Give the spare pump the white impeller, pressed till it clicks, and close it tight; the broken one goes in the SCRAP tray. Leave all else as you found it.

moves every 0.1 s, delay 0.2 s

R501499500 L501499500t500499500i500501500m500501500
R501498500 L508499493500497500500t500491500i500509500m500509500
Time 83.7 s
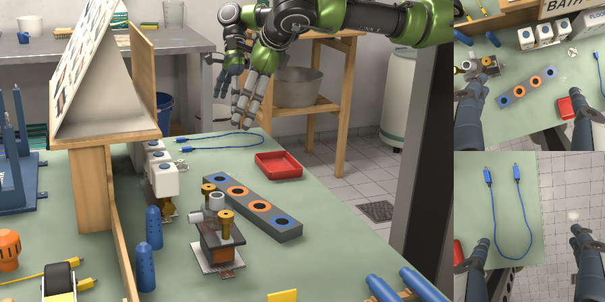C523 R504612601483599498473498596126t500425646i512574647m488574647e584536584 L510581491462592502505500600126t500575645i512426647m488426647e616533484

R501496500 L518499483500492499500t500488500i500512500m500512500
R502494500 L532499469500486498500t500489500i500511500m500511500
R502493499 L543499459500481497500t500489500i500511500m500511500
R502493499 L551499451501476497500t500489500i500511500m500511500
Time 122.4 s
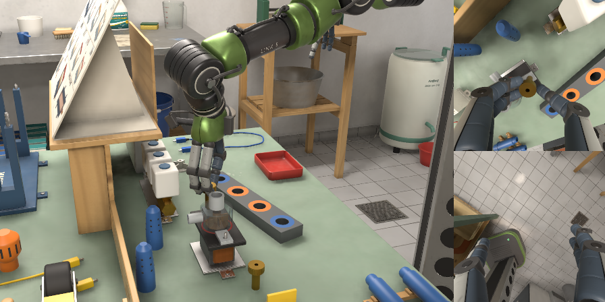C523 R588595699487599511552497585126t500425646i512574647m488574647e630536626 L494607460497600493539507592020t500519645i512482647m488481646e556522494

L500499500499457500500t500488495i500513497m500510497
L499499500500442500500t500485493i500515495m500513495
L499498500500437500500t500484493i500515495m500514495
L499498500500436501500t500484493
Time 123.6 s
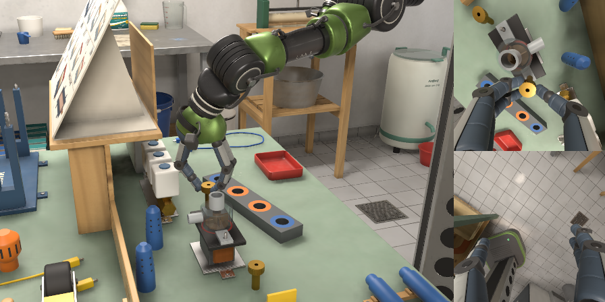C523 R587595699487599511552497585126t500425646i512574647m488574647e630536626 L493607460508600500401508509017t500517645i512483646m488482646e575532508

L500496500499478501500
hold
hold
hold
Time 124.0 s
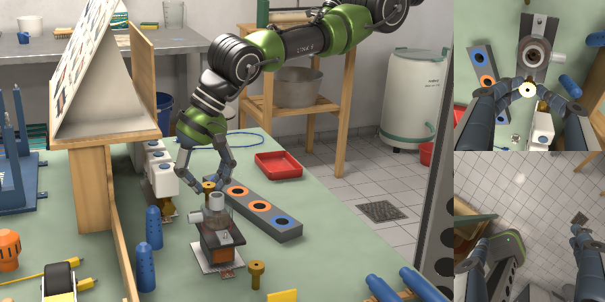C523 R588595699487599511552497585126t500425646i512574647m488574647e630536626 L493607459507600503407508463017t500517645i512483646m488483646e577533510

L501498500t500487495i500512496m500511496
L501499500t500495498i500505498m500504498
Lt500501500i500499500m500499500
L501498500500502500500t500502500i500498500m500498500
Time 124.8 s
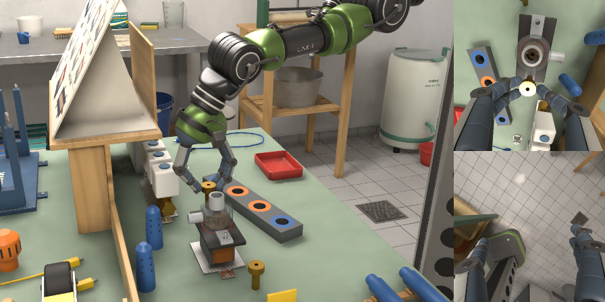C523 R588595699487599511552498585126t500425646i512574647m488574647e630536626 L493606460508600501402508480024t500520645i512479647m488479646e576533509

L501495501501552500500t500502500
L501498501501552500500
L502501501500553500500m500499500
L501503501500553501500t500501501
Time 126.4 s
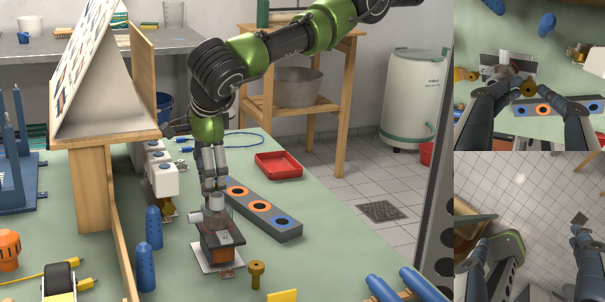C523 R588595699487599511552497585126t500425646i512574647m488574647e630536626 L493607460503600493467508594021t500519646i512481647m488481647e564527498

Lt500496498i500504498m500502499
L501500501500497500500t500488495i500510496m500507497
L500499500500478500500t500481492i500515494m500512495
L499498499500456500500t500480492i500517494m500514495
L499498499500440500500m500514495
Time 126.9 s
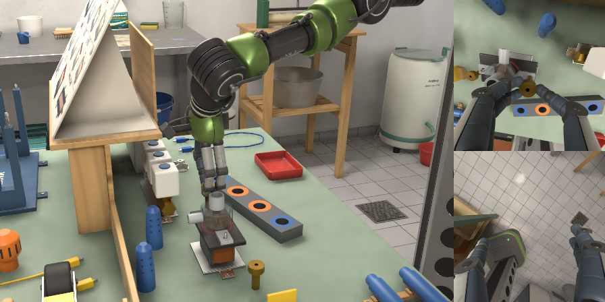C523 R588595699487599511552497585126t500425646i512574647m488574647e630536626 L493607460504600493460508591017t500517645i512483647m488482646e565527498

L500498498499435501500t500482492
L501498499499435501500
L501497499499435501500
L500497499500437501500
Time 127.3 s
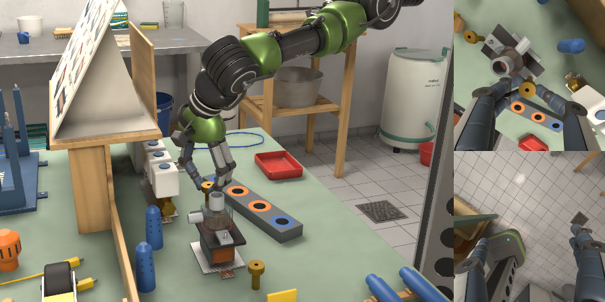C523 R588595699487599511552497585126t500425646i512574647m488574647e630536626 L493607460508600497408509539016t500516645i512482647m488482646e572531505

L500497498500440501500
L500497499500456501500
L500498500499476501500
hold
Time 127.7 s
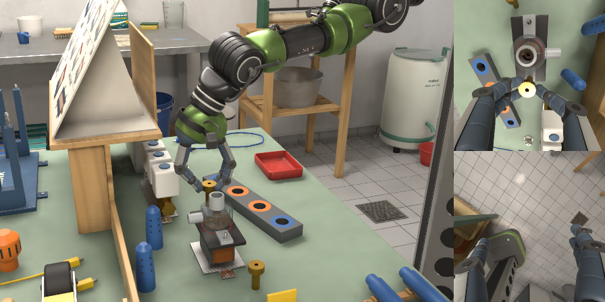C523 R588595699487599511552497585126t500425646i512574647m488574647e630536626 L493606459508600503405508469016t500516645i512482647m488482646e576533509

hold
hold
L502491504500503500500
L502485509500507500500
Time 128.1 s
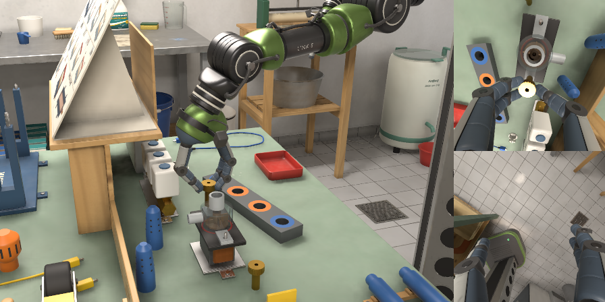C523 R588595699487599511552497585126t500425646i512574647m488574647e630536626 L493606459507600503408508462016t500516645i512482647m488482646e577533510

L503486519500517500500
L505492528501525500500
L506499532501531499500
L505502532501532500500t500483493i500517493m500515494
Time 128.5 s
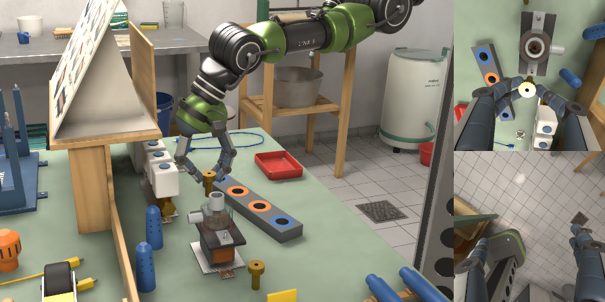C523 R588595699487599511552497585126t500425646i512574647m488574647e630536626 L493603465508600502403508479016t500516645i512482647m488482646e580534512

L504506529500533500500
L504510526501532500500
L503514523501532500500
L504519520501532500500
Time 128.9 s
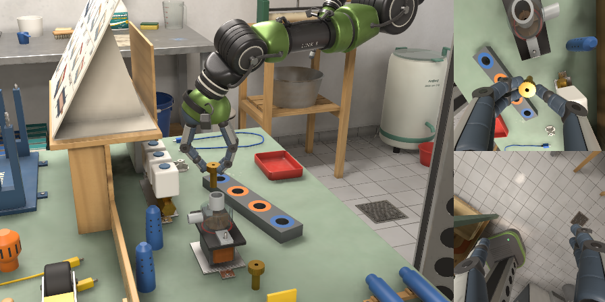C523 R588595699487599511552498585126t500425646i512574647m488574647e630536626 L495604474508600499401508513016t500516645i512483647m488482646e582534514

L503522517500533500500
L503525514500533500500
L502528510500533500500
L501531507500531500500
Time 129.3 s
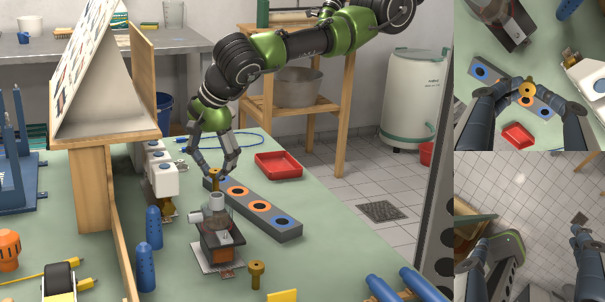C523 R588595699487599511552498585126t500425646i512574647m488574647e630536626 L496612482508600495417509555016t500516645i512483647m488483646e580534514

L501531504500524500500
L501528501500515500500
L501520500501507500500
L502512500
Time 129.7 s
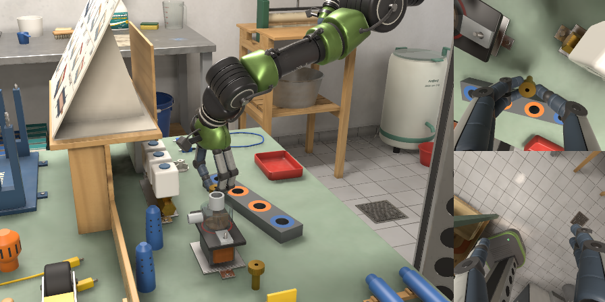C523 R588595699487599511552498585126t500425646i512574647m488574647e630536626 L496623484506600493438509578016t500516645i512483647m488483646e574532511

L501504500500501500500
L502501500
hold
hold
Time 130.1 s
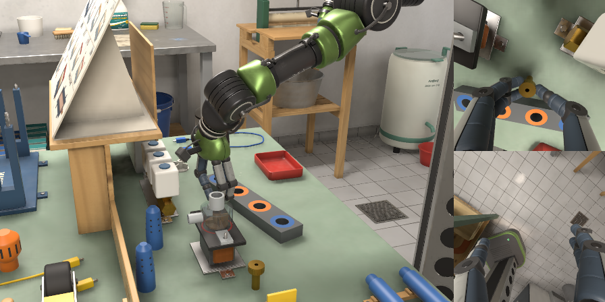C523 R588595699487599511552498585126t500425646i512574647m488574647e630536626 L496626484506600494440509580016t500516645i512483647m488483646e572532510

hold
Lt500491497i500509497m500508497
L501500499t500501500i500501500m500501500
Lt500501500i500499500m500499500
Lt500502500i500497500m500497500
Lt500503500i500496500m500496500
L501498500t500508500i500492500m500492500
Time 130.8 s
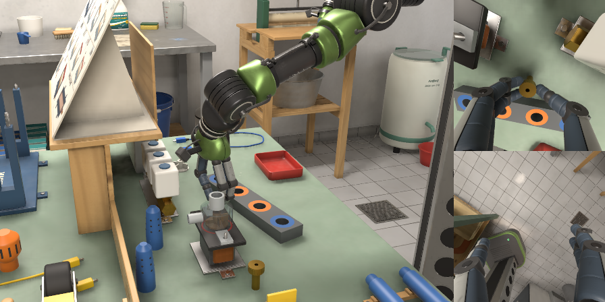C523 R588595699487599511552498585126t500425646i512574647m488574647e630536626 L496626484506600493440509580020t500518645i512481647m488481646e572532510

L501488500499501501500t500517500i500485500m500484500
L502476499498503504500t500523500i500479500m500478500
L503463498495508510500t500525500i500476500m500475500
L504455496492513516500t500518500m500483500
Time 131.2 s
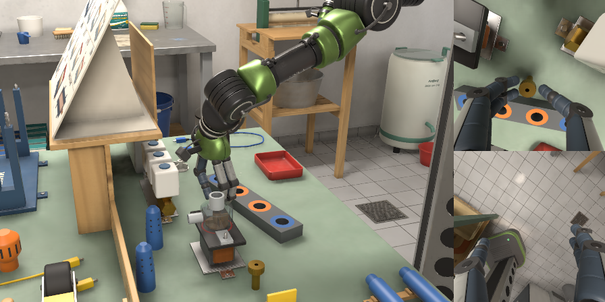C523 R588595699487599511552497585126t500425646i512574647m488574647e630536626 L496626484506600493440509580036t500527645i512473647m488473646e573532510

L506452491490517520500
L508455485490519522500
L509462478491520524500
L510471471492520524500
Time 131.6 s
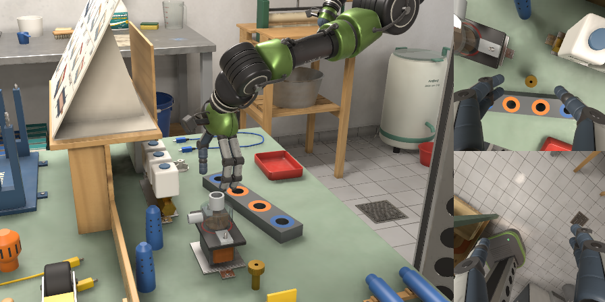C523 R588595699487599511552498585126t500425646i512574647m488574647e630536626 L497609481485598485453506588084t500551645i512450647m488450647e588535518

L511481464494520525500
L512489460495520525500
L513496457497520525500
L513499455498520525500
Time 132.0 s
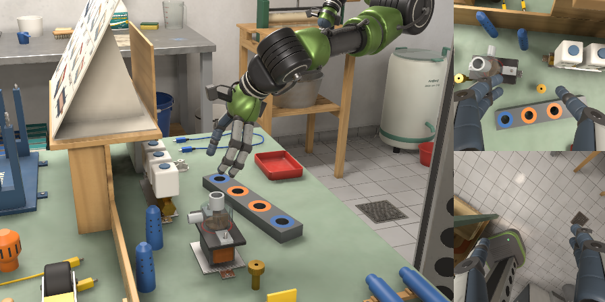C523 R588595699487599511552498585126t500425646i512574647m488574647e630536626 L500599471453587485474503597085t500552645i512450647m488450647e593536519

L512500453499519524500
L512501455500518522500
L510502464500513517500
L508502474500509511500
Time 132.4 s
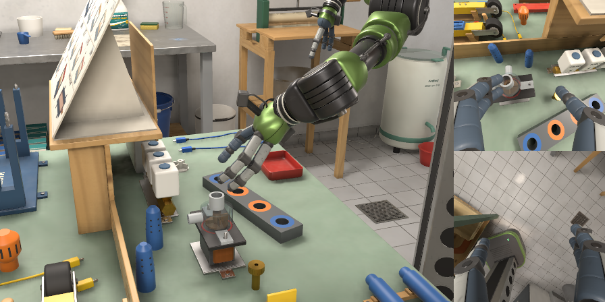C523 R588595699487599511552498585126t500425646i512574647m488574647e630536626 L503599455427568498498500600085t500552645i512450647m488450647e586534506

L505501487500505505500
hold
L501499500500500500500
hold
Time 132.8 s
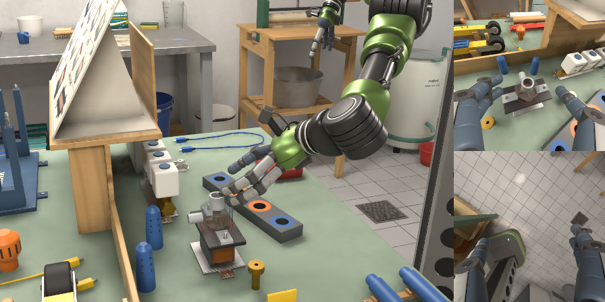C523 R588595698487599511552497585126t500425646i512574647m488574647e630536626 L505599447418557507509500600085t500552645i512450647m488450647e583531496

hold
L495513501t500496500i500503500m500504500
L489526501t500495500i500504500m500505500
L485535501t500495500m500505500
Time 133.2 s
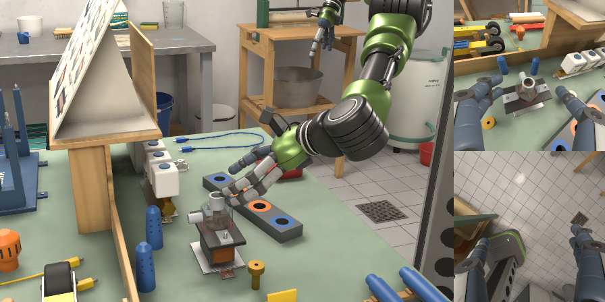C523 R588595699487599511552498585126t500425646i512574647m488574647e630536626 L505599447419558507508500600085t500552645i512450647m488450647e583531495

L486534501t500495500i500504500m500505500
L490526501t500495500i500504500m500505500
L494517501t500495500i500504500m500505500
L498508501t500495500i500505500m500505500
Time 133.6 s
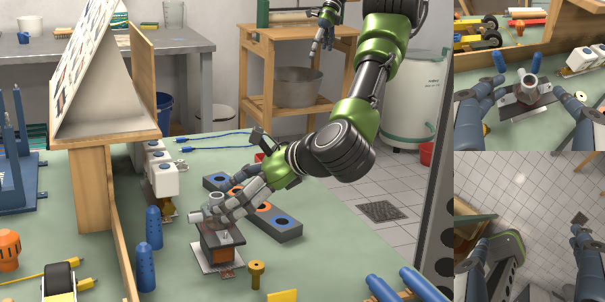C523 R588595699487599511552498585126t500425646i512574647m488574647e630536626 L500611447418557507508500600074t500546645i512454647m488455647e575525484

Lt500495500i500505500m500505500
Lt500495500i500505500m500505500
Lt500495500i500505500m500505500
Lt500495500i500505500m500505500
